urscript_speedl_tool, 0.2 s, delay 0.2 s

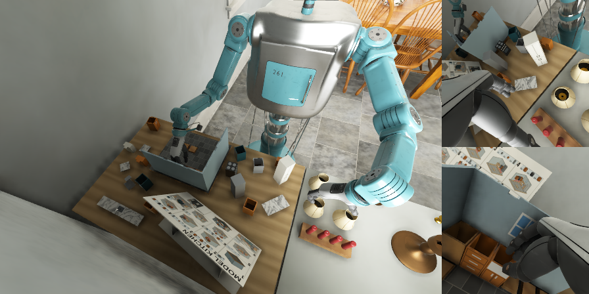R -222 798 463, 13 97 -20, -45 -12 -88, 14, tips 15 32 125, 24 61 126, 6 61 125. L 319 644 203, 29 94 -19, 78 -35 -52, 96, tips 15 12 123, 21 -106 124, 4 -106 125. Base. Camera 917, -5 82 56, 100 6 0

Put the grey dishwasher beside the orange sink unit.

speedl(in_tool([0.169, -0.080, -0.164, 0.00, 0.00, 0.00]), a=5) # right
rq_move(189) # right
set_thumb([0.000, 0.000, 0.000]) # right
set_index([0.000, 0.000, 0.000]) # right
set_middle([0.000, -0.005, 0.000]) # right
speedl(in_tool([0.000, 0.000, 0.000, 0.00, 0.00, 0.00]), a=5) # left
rq_move(0) # left
set_thumb([0.000, 0.000, 0.000]) # left
set_index([0.000, 0.000, 0.000]) # left
set_middle([0.000, 0.000, 0.000]) # left
set_base([0.000, 0.000, 0.00])
